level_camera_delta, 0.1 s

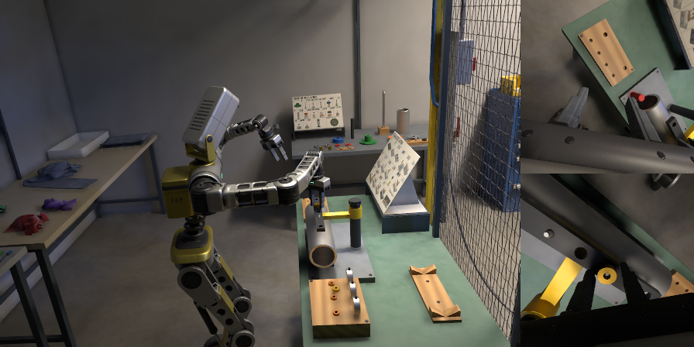R 167 774 1638, 1 100 0, -73 0 69, 37. L 37 676 1988, 41 91 3, 61 -25 -75, 56. Base. Camera 1775, -3 35 94, 100 10 0

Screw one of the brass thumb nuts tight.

R500500500500504500500 B500500500
